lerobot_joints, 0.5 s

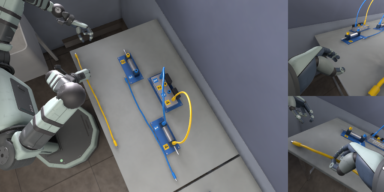R joints 115 -11 63 120 55 37 47, 375 129 38, -1 46 -89, 100 1 -1, 0, tips 15 30 91, 16 44 92, 5 38 52, -8 36 47. L joints 125 33 -34 97 -70 -12 -15, 462 318 58, -8 -69 -72, -99 13 -1, 29, tips 13 -19 105, 20 -60 105, 5 -60 105, -9 -34 55. Torso joints 658. Base. Camera 452 -400 1009, 17 26 -95, 91 -42 5
{"right_j1.pos": 114.9, "right_j2.pos": -11.0, "right_j3.pos": 62.8, "right_j4.pos": 119.6, "right_j5.pos": 55.1, "right_j6.pos": 37.4, "right_j7.pos": 47.0, "right_grip.pos": 0, "right_thumb_x.pos": 14.9, "right_thumb_y.pos": 30.3, "right_thumb_z.pos": 91.3, "right_index_x.pos": 15.8, "right_index_y.pos": 44.2, "right_index_z.pos": 91.6, "right_middle_x.pos": 5.1, "right_middle_y.pos": 37.8, "right_middle_z.pos": 52.2, "right_ring_x.pos": -8.1, "right_ring_y.pos": 35.6, "right_ring_z.pos": 47.0, "left_j1.pos": 124.6, "left_j2.pos": 33.3, "left_j3.pos": -34.3, "left_j4.pos": 97.1, "left_j5.pos": -69.8, "left_j6.pos": -12.0, "left_j7.pos": -14.8, "left_grip.pos": 36, "left_thumb_x.pos": 12.5, "left_thumb_y.pos": -18.7, "left_thumb_z.pos": 104.6, "left_index_x.pos": 19.8, "left_index_y.pos": -60.0, "left_index_z.pos": 105.1, "left_middle_x.pos": 5.4, "left_middle_y.pos": -60.5, "left_middle_z.pos": 105.3, "left_ring_x.pos": -8.6, "left_ring_y.pos": -33.7, "left_ring_z.pos": 55.1, "t1.pos": 658.0, "forward.pos": 0.0, "left.pos": 0.0, "turn_left.pos": 0.0}

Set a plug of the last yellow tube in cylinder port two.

{"right_j1.pos": 125.6, "right_j2.pos": -6.5, "right_j3.pos": 69.6, "right_j4.pos": 115.5, "right_j5.pos": 58.4, "right_j6.pos": 22.0, "right_j7.pos": 48.3, "right_grip.pos": 0, "right_thumb_x.pos": 16.9, "right_thumb_y.pos": 47.2, "right_thumb_z.pos": 81.8, "right_index_x.pos": 18.8, "right_index_y.pos": 29.2, "right_index_z.pos": 81.1, "right_middle_x.pos": 5.1, "right_middle_y.pos": 38.2, "right_middle_z.pos": 51.5, "right_ring_x.pos": -9.1, "right_ring_y.pos": 36.7, "right_ring_z.pos": 45.7, "left_j1.pos": 124.7, "left_j2.pos": 32.9, "left_j3.pos": -33.9, "left_j4.pos": 96.8, "left_j5.pos": -69.5, "left_j6.pos": -12.4, "left_j7.pos": -14.2, "left_grip.pos": 36, "left_thumb_x.pos": 12.7, "left_thumb_y.pos": -18.8, "left_thumb_z.pos": 104.6, "left_index_x.pos": 19.8, "left_index_y.pos": -60.0, "left_index_z.pos": 105.1, "left_middle_x.pos": 5.4, "left_middle_y.pos": -60.6, "left_middle_z.pos": 105.3, "left_ring_x.pos": -8.6, "left_ring_y.pos": -33.8, "left_ring_z.pos": 54.9, "t1.pos": 657.5, "forward.pos": -0.1, "left.pos": -0.1, "turn_left.pos": 0.0}
